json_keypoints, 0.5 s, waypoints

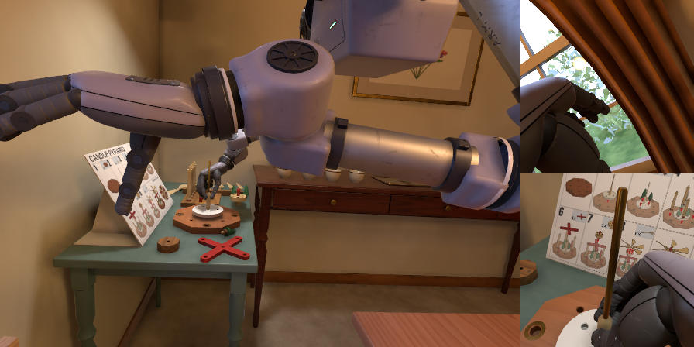R 350 -419 101, -4 49 -87, 99 10 1, 7, tips 15 34 124, 21 56 126, 5 58 125, -12 43 56, -28 40 51. L 388 333 342, 61 -1 -79, -77 -26 -58, 96, tips 15 12 123, 26 -105 124, 5 -106 125, -16 -106 122, -40 -102 103. Base. Camera 225 601 406, -6 -98 -20, -100 4 7
{"right": {"points": [354.4, -477.9, 205.6, 336.2, -420.8, 100.7, 363.4, -418.0, 101.1], "thumb": [14.6, 34.4, 124.1], "index": [21.2, 55.9, 126.0], "middle": [5.0, 57.6, 125.4], "ring": [-11.8, 42.7, 55.8], "little": [-27.7, 39.8, 51.0]}, "left": {"points": [315.2, 334.9, 437.0, 343.7, 318.3, 307.9, 432.8, 348.5, 375.7], "thumb": [15.0, 12.0, 123.1], "index": [25.9, -105.4, 124.4], "middle": [5.0, -106.2, 125.3], "ring": [-16.1, -106.3, 121.7], "little": [-39.7, -102.0, 103.2]}, "base": [0.0, 0.0, 0.000]}

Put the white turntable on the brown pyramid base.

{"right": {"points": [354.3, -478.0, 198.0, 339.8, -420.5, 93.2, 359.7, -418.4, 93.5], "thumb": [15.2, 38.4, 123.1], "index": [21.2, 53.3, 125.0], "middle": [5.0, 55.1, 124.4], "ring": [-11.5, 41.9, 56.5], "little": [-27.3, 39.3, 51.2]}, "left": {"points": [315.3, 334.9, 437.1, 343.7, 318.3, 307.9, 432.9, 348.5, 375.8]}}
